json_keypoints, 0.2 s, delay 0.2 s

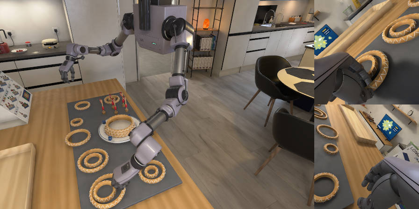R 471 -401 1035, 0 0 -100, 91 42 0, 23, tips 15 28 124, 22 66 125, 5 66 125, -11 40 66, -27 38 59. L 586 445 885, 4 -2 -100, -90 44 -5, 6, tips 15 -38 124, 21 -58 125, 5 -59 125, -12 -43 56, -28 -40 51. Base. Camera 808 902 1583, -57 -64 -53, -75 66 1
{"right": {"points": [470.2, -400.7, 1155.3, 451.1, -409.9, 1035.3, 490.0, -391.6, 1035.4], "thumb": [15.3, 27.7, 124.3], "index": [22.1, 65.8, 125.2], "middle": [5.0, 65.7, 124.9], "ring": [-11.3, 40.4, 65.8], "little": [-27.1, 37.6, 59.4]}, "left": {"points": [581.4, 447.6, 1004.8, 574.6, 451.1, 884.3, 598.3, 439.6, 885.5], "thumb": [15.0, -37.5, 123.6], "index": [21.5, -58.5, 124.9], "middle": [5.0, -59.3, 124.7], "ring": [-11.8, -43.1, 56.1], "little": [-27.7, -39.8, 50.6]}, "base": [0.0, 0.0, 0.000]}

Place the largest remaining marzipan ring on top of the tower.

{"right": {"points": [470.1, -400.7, 1155.6, 451.0, -410.0, 1035.5, 490.1, -391.6, 1035.7], "thumb": [15.4, 27.1, 124.2], "index": [22.5, 65.8, 125.2], "middle": [5.0, 65.8, 124.9], "ring": [-11.4, 40.4, 65.9], "little": [-27.3, 37.7, 59.2]}, "left": {"points": [565.1, 443.8, 1045.6, 570.7, 441.0, 925.3, 588.4, 432.2, 928.0], "thumb": [17.3, -56.2, 116.3], "index": [20.5, -47.4, 120.8], "middle": [5.0, -51.6, 121.0], "ring": [-11.6, -42.4, 55.8], "little": [-27.5, -39.9, 50.5]}, "base": [-0.1, 0.0, 0.000]}
